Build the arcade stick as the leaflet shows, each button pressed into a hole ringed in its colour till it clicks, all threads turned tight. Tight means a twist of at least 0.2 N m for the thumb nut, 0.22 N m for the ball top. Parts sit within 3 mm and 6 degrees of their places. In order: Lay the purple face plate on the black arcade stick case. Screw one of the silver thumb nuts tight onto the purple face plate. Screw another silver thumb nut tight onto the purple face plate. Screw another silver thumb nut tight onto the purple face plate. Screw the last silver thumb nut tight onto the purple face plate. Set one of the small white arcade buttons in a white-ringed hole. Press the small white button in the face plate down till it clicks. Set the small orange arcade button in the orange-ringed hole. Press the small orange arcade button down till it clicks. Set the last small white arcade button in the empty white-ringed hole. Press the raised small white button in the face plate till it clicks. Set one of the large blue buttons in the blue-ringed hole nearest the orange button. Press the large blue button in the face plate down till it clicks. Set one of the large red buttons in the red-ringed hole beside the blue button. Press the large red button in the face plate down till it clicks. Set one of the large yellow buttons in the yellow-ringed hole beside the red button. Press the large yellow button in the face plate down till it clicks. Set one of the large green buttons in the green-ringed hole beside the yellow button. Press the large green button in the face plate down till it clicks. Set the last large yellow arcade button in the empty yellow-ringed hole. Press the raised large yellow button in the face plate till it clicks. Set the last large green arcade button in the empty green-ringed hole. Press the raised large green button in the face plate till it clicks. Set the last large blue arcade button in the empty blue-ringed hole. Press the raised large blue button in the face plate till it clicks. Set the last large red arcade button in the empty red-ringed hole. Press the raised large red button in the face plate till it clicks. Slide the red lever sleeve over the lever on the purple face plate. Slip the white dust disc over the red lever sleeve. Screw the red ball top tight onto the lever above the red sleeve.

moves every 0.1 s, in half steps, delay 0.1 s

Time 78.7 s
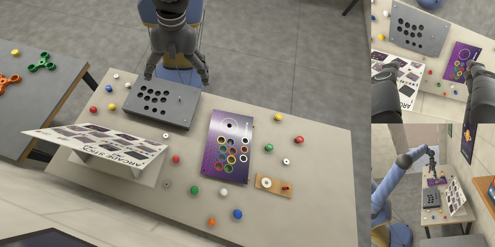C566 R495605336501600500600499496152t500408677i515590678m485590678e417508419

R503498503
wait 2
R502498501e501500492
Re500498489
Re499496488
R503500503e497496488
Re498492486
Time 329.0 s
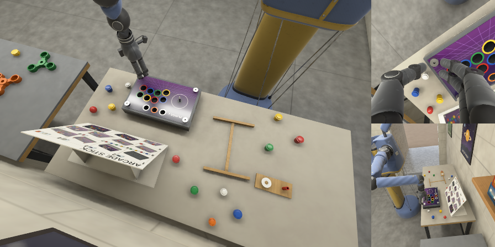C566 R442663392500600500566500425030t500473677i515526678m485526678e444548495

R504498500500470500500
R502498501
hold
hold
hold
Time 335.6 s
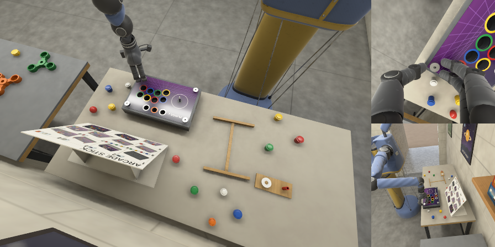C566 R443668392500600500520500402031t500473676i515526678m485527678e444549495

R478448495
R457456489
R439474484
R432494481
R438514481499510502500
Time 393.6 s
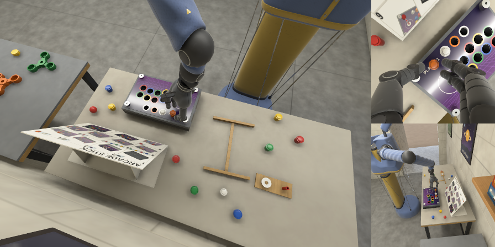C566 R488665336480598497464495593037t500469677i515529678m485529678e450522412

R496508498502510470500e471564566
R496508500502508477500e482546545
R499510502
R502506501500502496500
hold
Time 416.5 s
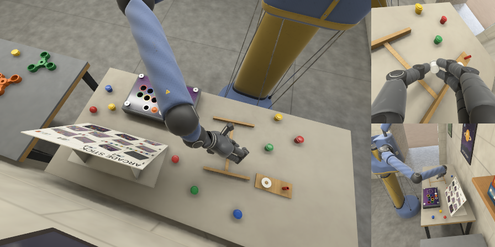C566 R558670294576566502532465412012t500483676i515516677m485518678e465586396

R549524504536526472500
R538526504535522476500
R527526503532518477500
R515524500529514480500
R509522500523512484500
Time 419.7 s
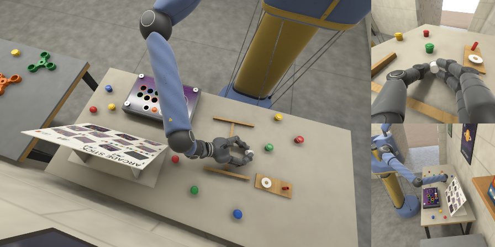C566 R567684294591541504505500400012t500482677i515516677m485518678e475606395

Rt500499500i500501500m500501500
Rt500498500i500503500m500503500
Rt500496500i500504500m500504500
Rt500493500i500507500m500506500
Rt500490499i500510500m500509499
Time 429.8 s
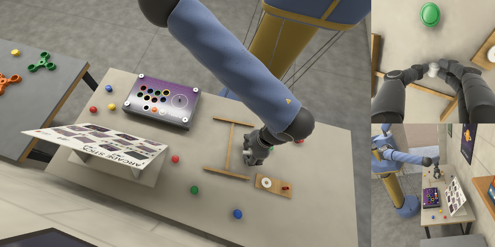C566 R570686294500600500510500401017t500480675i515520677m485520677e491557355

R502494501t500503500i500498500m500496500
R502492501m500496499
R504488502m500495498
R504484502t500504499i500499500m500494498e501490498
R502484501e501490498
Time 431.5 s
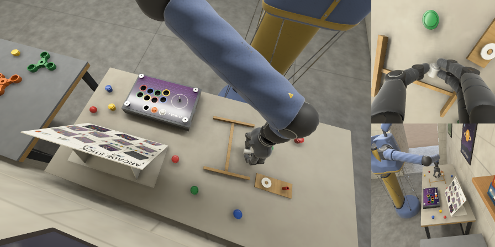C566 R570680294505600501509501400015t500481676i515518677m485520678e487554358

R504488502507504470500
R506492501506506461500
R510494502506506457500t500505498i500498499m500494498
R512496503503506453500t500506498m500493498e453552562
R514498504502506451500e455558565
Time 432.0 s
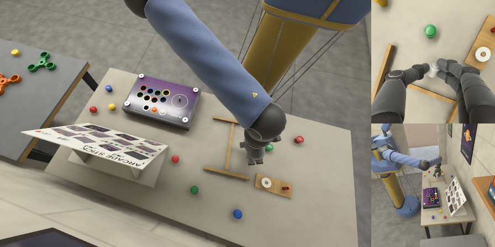C566 R572677294535594506506504400015t500481676i515517677m485520678e476563371

R515504505499506449500t500506498e456566574
R514506504495506447500i500498500e460576579
R511506505491508448500m500492498e464576580
R508508506487508450500e470578581
R506512505485508454500
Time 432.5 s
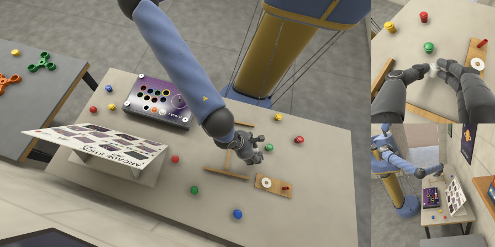C566 R576678295571570500502498400014t500481676i515517677m485520678e466580390

R505512502485508456500
R503512503483508460500
R503510503481508465500
R500508504482508472500
R503506503484506477500
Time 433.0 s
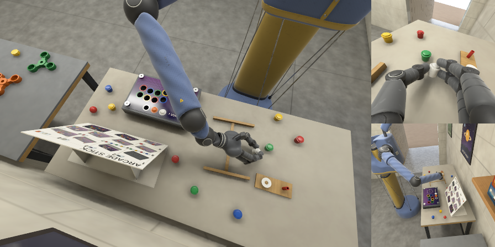C566 R576680295590542488494484401014t500481676i515517677m485520678e465597405

R501504503488504484500i500499500m500493498
R501504503492504488500t500504499
R502502501495504491500m500494498
Ri500499500
hold
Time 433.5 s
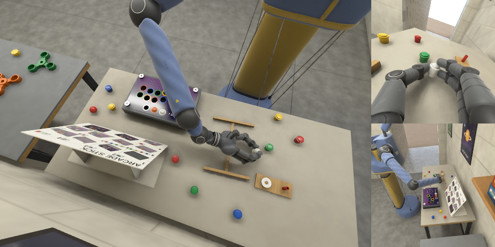C566 R576681295594530482488478403015t500481676i515517678m485520678e465603410

R504498502498500499500
R504498502
hold
hold
R502500501
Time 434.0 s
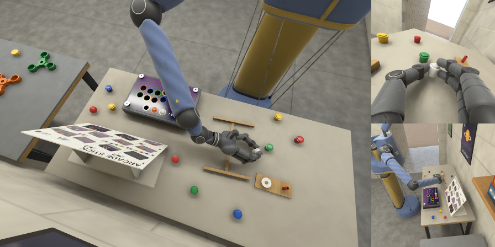C566 R576681295594529481488477403015t500481676i515517678m485520678e465603410

R502504501
R504508502
R504508502
R502506501
R502504501
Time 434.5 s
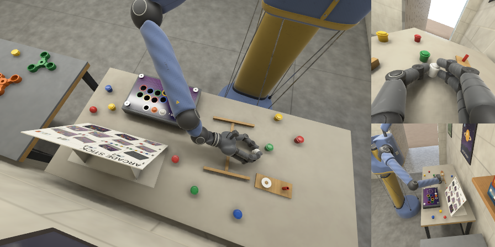C566 R576683295594529481488477403015t500481676i515517678m485520678e466604410

R502504501
Re501494494
R502500501
R502500501
R502502501
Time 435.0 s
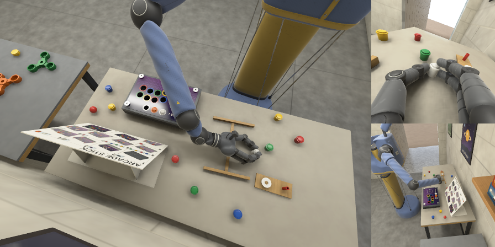C566 R576684295594529481488477403015t500481676i515517678m485520678e466604409

hold
R502498501
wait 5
Rt500503499m500496499
Rt500501500i500499500m500499500
Rt500499500i500501500m500501500
R504498500t500497500i500503500m500503500
Rt500496500i500505500m500504500
Rt500494500i500508500m500506500
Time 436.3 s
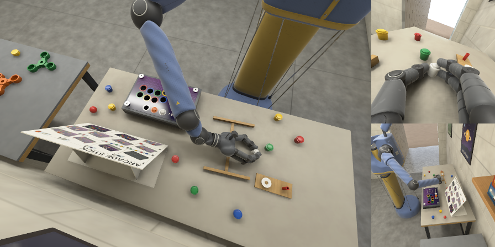C566 R576685295594529481488477403019t500479676i515519678m485522678e466604409

Rt500488500i500514500m500510500
Ri500511500
Ri500506500
R502496501
R499496502
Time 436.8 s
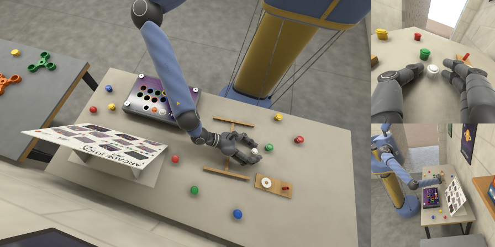C566 R576685295594529481488477403043t500466676i515532678m485532679e466604409

R497494503
R492492503
R485488504
R478480505
R471470507
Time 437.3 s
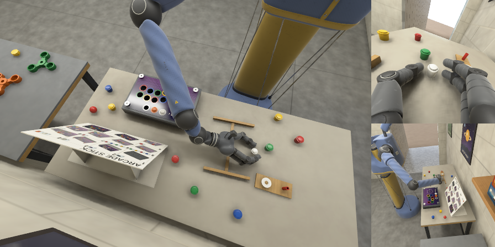C566 R573683296594529481488477403044t500466676i515532678m485533679e464602411

R468462508
R468456508
R477458507
R489472504
R497486501499498502500
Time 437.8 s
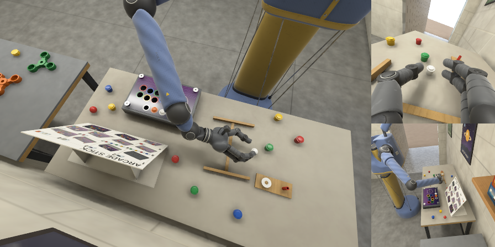C566 R566674297594529481488477404044t500466676i515532678m485533679e460597415

R503488499500496504500
R505486498501494507500
R509486500501490512500
R513488499501486518500
R518488495498480525500e507438431
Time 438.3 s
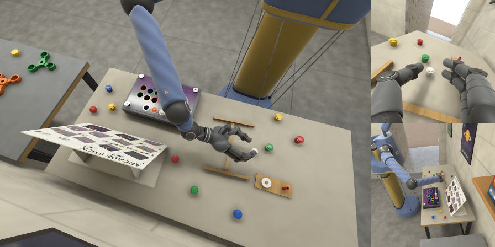C566 R566671297593535486495477403044t500466676i515532678m485533679e460591409

R525492494499476532500
R528494491497472540500
R530492492494470548500
R529490493491470555500
R528492495489470559500e550398393
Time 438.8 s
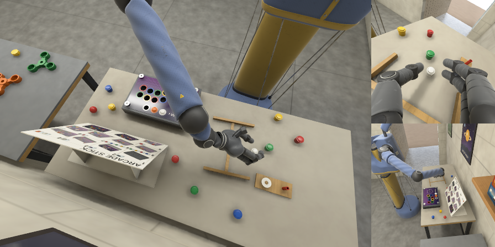C566 R572671295577563503524476406044t500466676i515532678m485533679e466570386

R526492496488468560500e562398390
R524492495486470561500e572404394
R521494498484472561500e577412401
R518494499483474558500
R513498501486478551500
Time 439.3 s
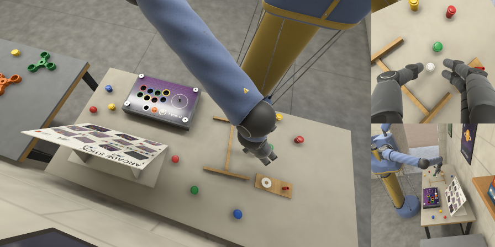C566 R576670294539592508554485417044t500466676i515532678m485533679e479551366

R511498500487482544500
R508500501488486536500
R508502501492490527500
R505500502495494515500
R505500502498498510500
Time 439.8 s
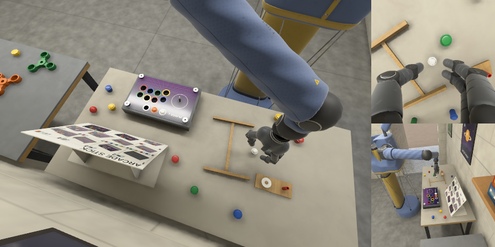C566 R577671294502600501569499428044t500466676i515532678m485533679e496539350

hold
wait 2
R504498502
hold
R501498503500502500500t500505500i500495500m500495499
R501500507500506500500
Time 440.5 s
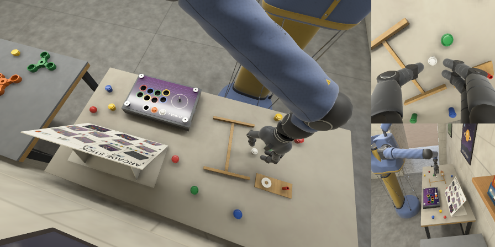C566 R578672294500600500569500428043t500466676i515532678m485533679e497539349

R500502511500512500500t500502500i500499500m500497500
R501508507500518500500t500508498i500493499m500492499
R501510503500520500500t500502500i500499500m500499500e497514501
R502508501500518500500t500499500
R502502501499512502500t500497501
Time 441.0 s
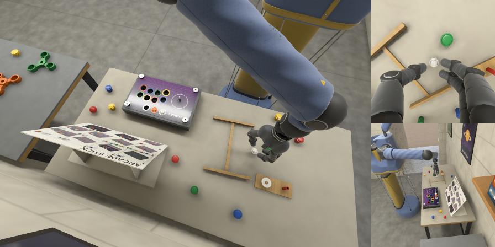C566 R577673296500600500560500420029t500474675i515526678m485525678e496541349

hold
R502498501500502500500
hold
hold
R502506501
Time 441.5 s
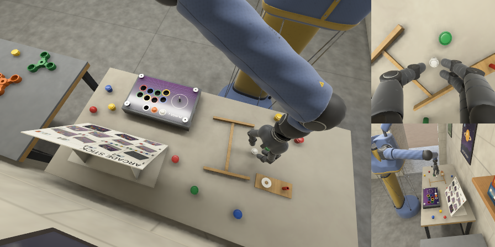C566 R577674296500600500556500417033t500471676i515527678m485527678e496542350

R501516503
R503526503
R504530502
R504528502
R504520502
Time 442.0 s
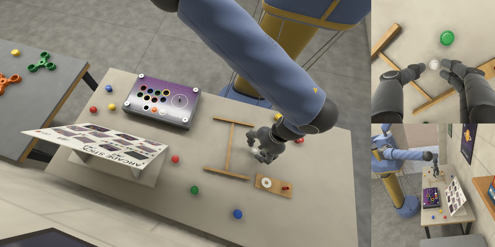C566 R577680296500600501556501417033t500471676i515527678m485527678e497547349

R502510501
R502504501
hold
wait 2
Rt500508500i500492500m500492500
Rt500501500i500499500m500499500
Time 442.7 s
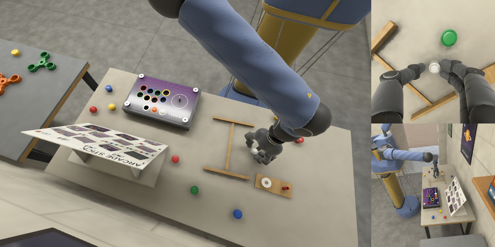C566 R577683296500600500556500417033t500471676i515527678m485527678e497548349

Rt500504499i500497499m500497499
Rt500505500i500495500m500495500
Rt500504500i500496500m500496500
Rt500504501i500496501m500496501
Rt500501500i500499500m500501500
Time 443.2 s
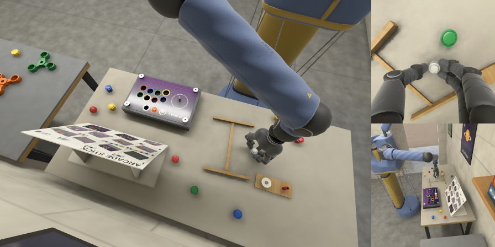C566 R577683296500600500556500417020t500478677i515521678m485521678e497548349

Rt500503499i500498499m500498499
Rt500506497i500496498m500496498
Rt500507497i500495498m500494498
R502492501i500495498
R502482501500504500500t500506498i500494498e497490501
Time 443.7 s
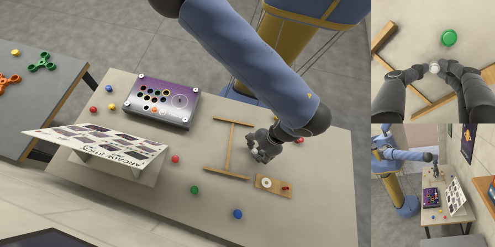C566 R577682296500600500556500417018t500480676i515520678m485520678e497548349

R499462502500508500500e490474507
R494438504500510500500
R480420511499512502500
R461418520500514500500
R437424529500516500500e442454551
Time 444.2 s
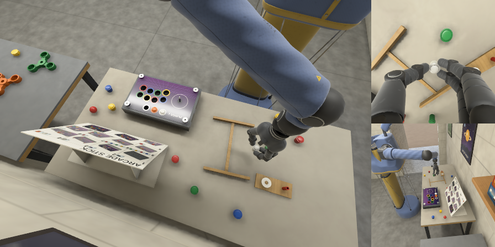C566 R572667298500600499548500412017t500480676i515520678m485520678e491538354

R411442537500518500500e431460566
R396464546502518501500e421476579
R386480550502520501500e416490590
R385492552502522501500e419498593
R384496549502522501500e424500595
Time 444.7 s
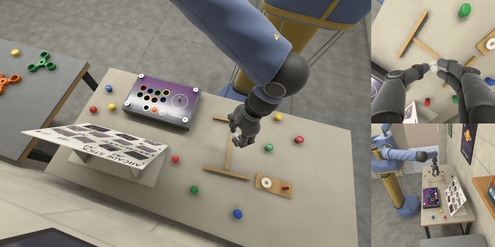C566 R545658309500600499531500405017t500480676i515519677m485520678e470531375

R384496549500522500500e433500597
R383498551502522501500e435502600
R385496552502522501500e443504599
R383498551502524501500e445504603
R384498549499524502500e449502604
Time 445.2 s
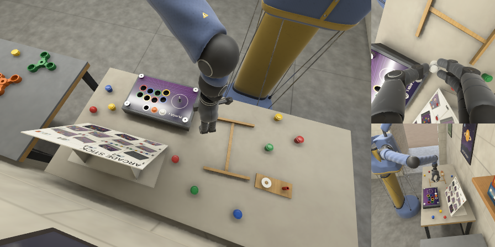C566 R513658322500600500511500401017t500480676i515518677m485520678e454531402

R383498551499524502500i500497499m500494498e456504603
R383498551501522503500e463504597
R386498550502520501500e470506592
R385494547500520500500e474504593
R386498550499520502500e478508589
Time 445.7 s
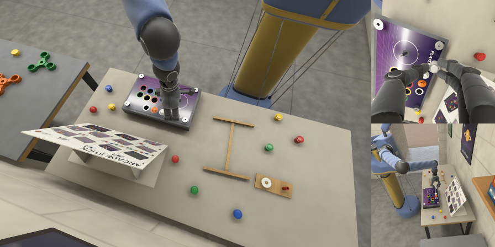C566 R485658334501600500493500400017t500480676i515519677m485520678e446531424

R388500549501518503500e481510581
R400502543501516503500e487508562
R416510535502516501500e491510551
R435514528499514502500e494512539
R456518520499510502500e496514524
